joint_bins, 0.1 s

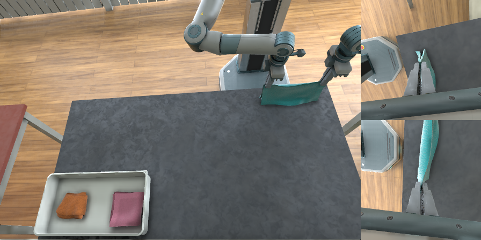R joints 64 32 -73 110 -109 100 -13, 542 -127 137, -2 0 -100, 100 -6 -2, 5. L joints 63 30 -72 109 69 -101 -20, 548 116 136, -1 0 -100, 100 -6 -1, 4. Torso joints 796. Base. Camera 1169 -432 1056, -45 -10 -89, 1 99 -12

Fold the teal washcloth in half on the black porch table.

130 130 123 137 133 127 136 4 132 131 122 137 136 131 138 4 127 128 128 128
